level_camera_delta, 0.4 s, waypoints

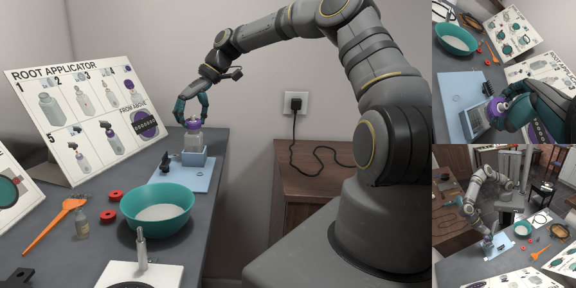R -61 232 772, 0 100 1, -94 0 -34, 35, tips 12 14 104, 20 62 105, 5 62 105. Base. Camera 357, 0 36 93, 100 0 0

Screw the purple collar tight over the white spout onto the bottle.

R500502500499604500485t502527493i498486497m500487497
